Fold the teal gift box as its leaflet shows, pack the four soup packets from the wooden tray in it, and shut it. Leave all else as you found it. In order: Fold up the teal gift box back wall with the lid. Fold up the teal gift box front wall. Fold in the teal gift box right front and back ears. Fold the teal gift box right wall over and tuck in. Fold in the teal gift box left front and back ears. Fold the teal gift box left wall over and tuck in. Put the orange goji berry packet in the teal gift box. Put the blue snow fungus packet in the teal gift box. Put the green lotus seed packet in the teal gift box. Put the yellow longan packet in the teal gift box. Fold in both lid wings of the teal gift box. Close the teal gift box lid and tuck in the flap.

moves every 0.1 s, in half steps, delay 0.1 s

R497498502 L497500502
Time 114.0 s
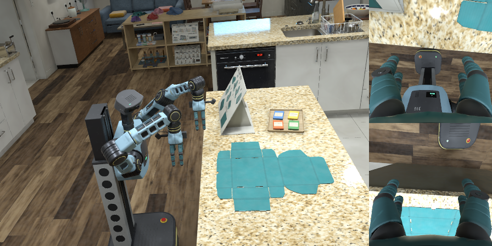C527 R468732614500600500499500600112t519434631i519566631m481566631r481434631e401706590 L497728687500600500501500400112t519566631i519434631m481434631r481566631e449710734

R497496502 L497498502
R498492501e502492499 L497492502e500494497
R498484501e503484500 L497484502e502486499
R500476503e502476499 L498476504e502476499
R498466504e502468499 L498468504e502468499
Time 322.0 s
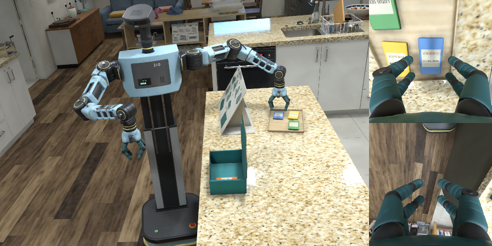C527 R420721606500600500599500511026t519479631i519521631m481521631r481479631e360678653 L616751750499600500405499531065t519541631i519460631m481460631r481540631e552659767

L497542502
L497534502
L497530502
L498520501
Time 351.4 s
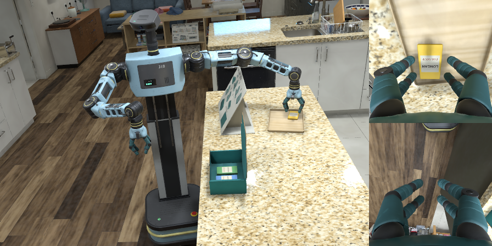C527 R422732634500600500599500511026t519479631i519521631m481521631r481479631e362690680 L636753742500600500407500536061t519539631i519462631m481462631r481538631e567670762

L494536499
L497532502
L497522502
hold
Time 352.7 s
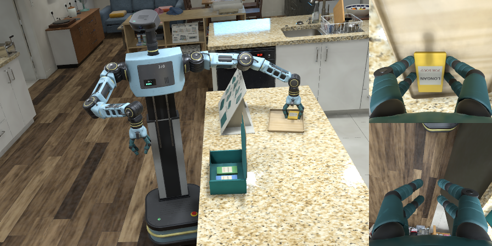C527 R422732634500600500599500511026t519479631i519521631m481521631r481479631e362690680 L635760741500600500407500536053t519533631i519465631m481465631r481534631e567674757

Lt500483496i500525494m500525494r500475494
hold
Lt500485497
Li500524495r500478495
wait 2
L494474499
L489448495
L480432482
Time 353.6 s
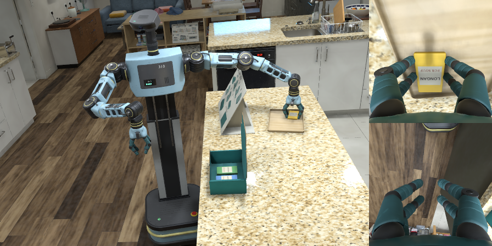C527 R422732634500600500599500511026t519479631i519521631m481521631r481479631e362690680 L635757741500600500407500536051t519532630i519465631m481465631r481533631e567671760

L463430465500502500500
L441442436500504500500
L424452412500506500500
L410462392499508498500e495488528
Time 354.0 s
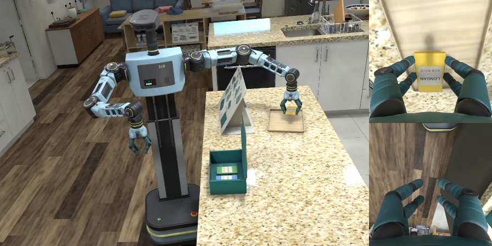C527 R422732634500600500599500510026t519479631i519521631m481521631r481479631e362690680 L627747732500600501407500537051t519532630i519465631m481465631r481533631e566665769

L401468384498508501500
L396470380498508501500
L395470381498506501500
L395472381498506501500
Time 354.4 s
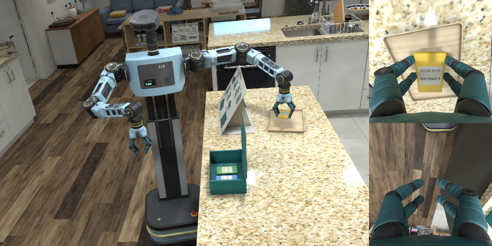C527 R422732634500600500599500511026t519479631i519521631m481521631r481479631e362690680 L612743713501600500409501541051t519532630i519465631m481465631r481533631e565665770

L395472381498508501500
L395472381500508503500
L393472382500508503500
L388474393500512503500
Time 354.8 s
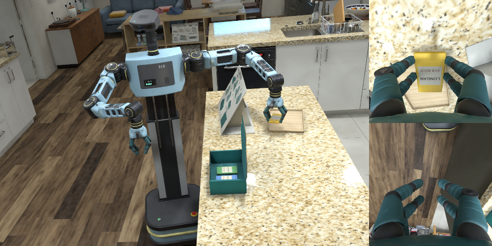C527 R422732634500600500599500511026t519479631i519521631m481521631r481479631e362690680 L595738693500600500411500545051t519532630i519465631m481465631r481533631e567666763

L381476407500516500500
L370480433500524500500
L359484452500532500500
L351488468498540501500
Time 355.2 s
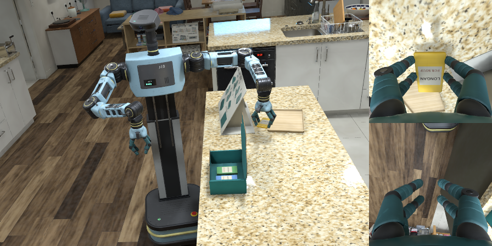C527 R422732634500600500599500511026t519479631i519521631m481521631r481479631e362690680 L575735680501600501416500555051t519532630i519465631m481465631r481533631e567668756

L345490474498546501500
L348492467500552503500
L355494453501556502500e494512426
L363498433501562502500e485516398
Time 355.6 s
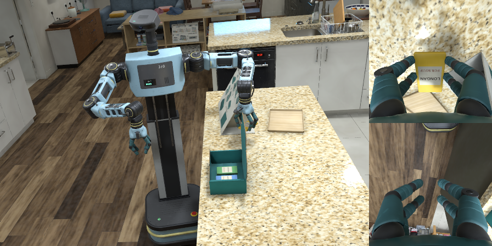C527 R422732634500600500599500511026t519479631i519521631m481521631r481479631e362690680 L551734674500600500435500576051t519532630i519465631m481465631r481533631e567670749

L372498414500564500500
L386500397498564501500
L401500384498562501500
L419502371498556501500
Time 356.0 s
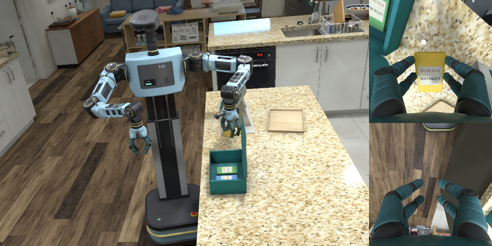C527 R422732634500600500599500511026t519479631i519521631m481521631r481479631e362690680 L532734658500600501465500594051t519532630i519465631m481465631r481533631e562673729

L435502362498552501500
L449506357498548501500
L457512359497544500500e391506379
L467526372497536500500
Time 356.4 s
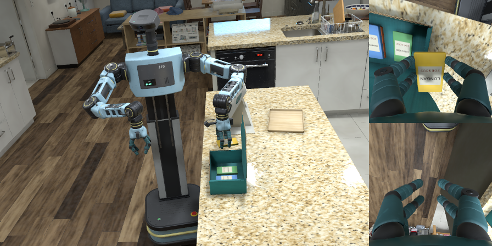C527 R422732634500600500599500511026t519479631i519521631m481521631r481479631e362690680 L523735635499600502493498600051t519532630i519465631m481465631r481533631e547676708

L478542391496528498500
L489566425496518498500
L501584456
L506586481
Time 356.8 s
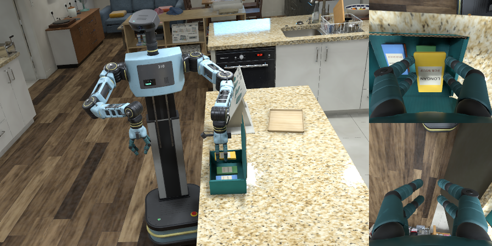C527 R422732634500600500599500511026t519479631i519521631m481521631r481479631e362690681 L519744620500600502506498600051t519532630i519465631m481465631r481533631e530679695

L507578495
L506562501
L504546502
L502528503
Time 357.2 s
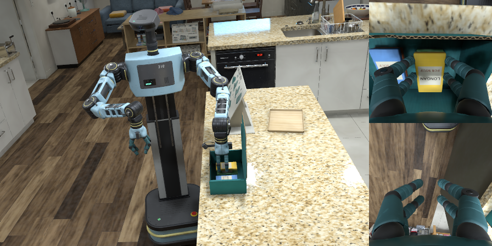C527 R422732634500600500599500511026t519479631i519521631m481521631r481479631e362690681 L520756619500600501506499600051t519532630i519465631m481465631r481533631e524684694

hold
hold
hold
Lt500489499i500518497m500518497r500483497
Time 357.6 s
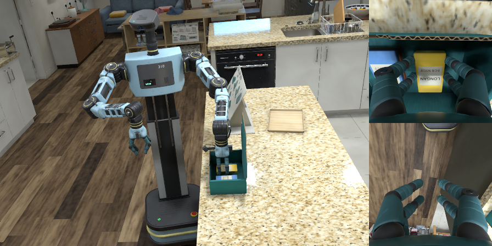C527 R422732634500600500599500511026t519479631i519521631m481521631r481479631e362690681 L520757619500600500506500600051t519532630i519465631m481465631r481533631e524684694

Lt500496499i500506499m500506499r500494499
Lt500501500i500499500m500499500r500501500
Lt500503500i500497500m500497500r500503500
Lt500505500i500495500m500495500r500505500
Lt500510500i500491500m500492500r500509500
Lt500508500i500493500
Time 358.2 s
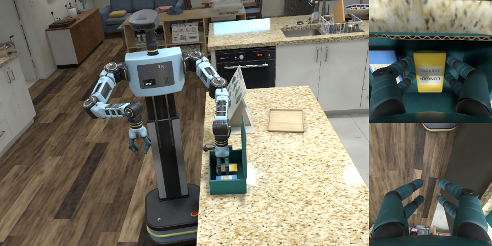C527 R422732634500600500599500511026t519479631i519521631m481521631r481479631e362690681 L520758619500600500506500600063t519539631i519460631m481460631r481538631e524684694

Lt500505500i500497500m500497500r500505500
Lt500501500
hold
L499492506
L498468504
L496440505
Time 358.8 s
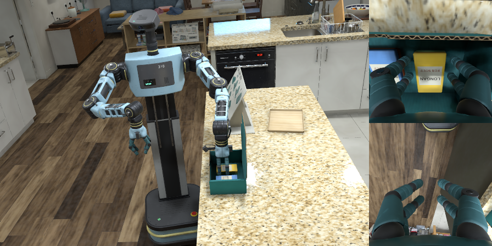C527 R422732634500600500599500511026t519479631i519521631m481521631r481479631e362690681 L520757619500600500506500600071t519543631i519456631m481457631r481543631e525684694

L492414506500502500500
L485402510500506500500t500493500i500506500m500506500r500494500e529456504
L474406518500520500500t500487500i500512500m500512500r500487500
L459418529501536502500t500487500i500512500m500512500
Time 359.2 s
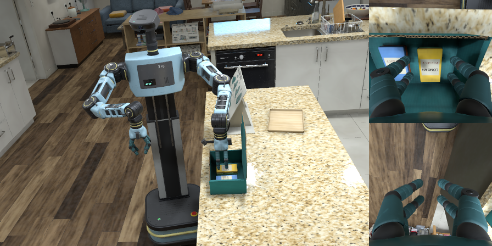C527 R422732634500600500599500511026t519479631i519521631m481521631r481479631e362690681 L519744619501600500508500600066t519540631i519459631m481459631r481541631e531678696

L444438542501556502500t500488500i500512500m500512500r500488500
L431454551501570502500t500488500i500512500m500512500r500488500
L422468559503580500500t500499500i500505500m500505500r500496500
L417476563502586499500t500492498i500513497m500513497r500487497e516488509
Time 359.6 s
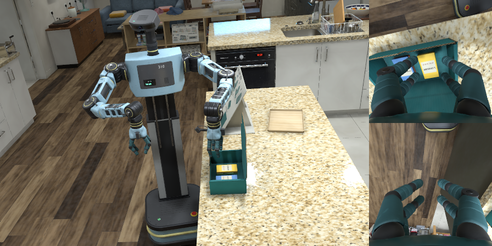C527 R422732634500600500599500511026t519479631i519521631m481521631r481479631e362690680 L510734625500600499537501593036t519524631i519473631m481473631r481526631e537675699

L415478564503590500500t500497500i500504500m500504500r500496500
L414478562503590500500i500504500m500504500
L417478563503590500500t500491498i500515496m500515496r500485496
L417480563501590502500t500501500i500500501m500500501r500500501
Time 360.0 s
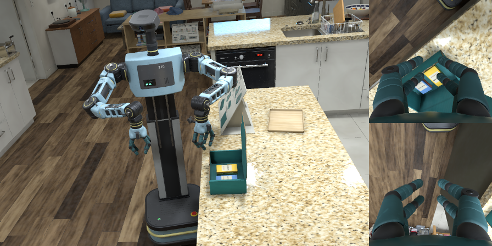C527 R422732634500600500599500511026t519479631i519521631m481521631r481479631e362690680 L497731635501600499577500564026t519521631i519479630m481479630r481521631e538673700

L417480563501590502500t500501501
L419480559501586502500t500504502r500507502
L441484544503562500500
Li500499500
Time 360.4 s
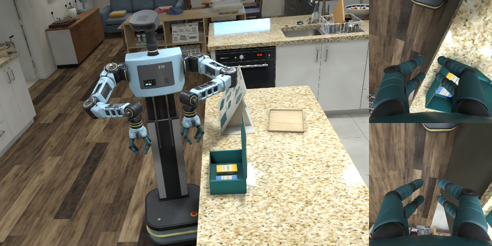C527 R422732634500600500599500511026t519479631i519521631m481521631r481479631e362690680 L484727644500600499598500520025t519521631i519480631m481480631r481520631e538673699

hold
L498498504500504500500
L500500503
hold
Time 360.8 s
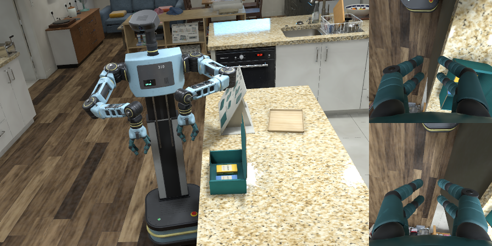C527 R422732634500600500599500511026t519479631i519521631m481521631r481479631e362690680 L481727646500600500599500511026t519521631i519479631m481479631r481521631e537673699

hold
R498488514
R497476527
R495468538
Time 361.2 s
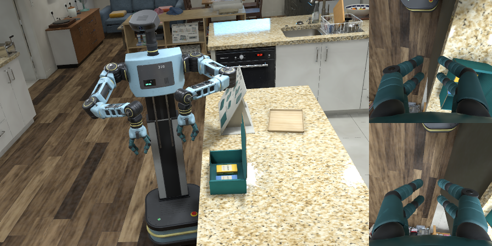C527 R422731635500600500599500510026t519479631i519521631m481521631r481479631e361690681 L481727646500600500599500511026t519521631i519479631m481479631r481521631e537673699

R495468538e478484503
R496476529
R497486517
hold
